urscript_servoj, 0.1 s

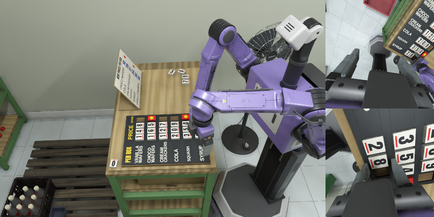R joints 150 1 8 136 -16 -17 -37, 345 -205 61, 0 0 -100, 93 -37 0, 54. L joints 159 3 28 78 20 -102 58, 501 101 403, 0 0 -100, 0 -100 0, 94. Torso joints 786. Base. Camera 801 624 1262, -20 -63 -75, -93 35 -5
servoj([2.6112, 0.0171, 0.1475, 2.3811, -0.2781, -0.2947, -0.6539]) # right
rq_move(109) # right
servoj([2.7797, 0.0451, 0.4861, 1.3593, 0.3508, -1.7844, 1.0199]) # left
rq_move(0) # left
set_torso([0.786])
set_base([0.000, 0.000, 0.0000])

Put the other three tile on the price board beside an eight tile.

servoj([2.7218, 0.1354, -0.0474, 2.4262, -0.2515, -0.3549, -0.6487]) # right
servoj([2.7782, 0.0422, 0.4871, 1.3561, 0.3521, -1.7859, 1.0218]) # left
set_base([0.000, 0.000, 0.0002])
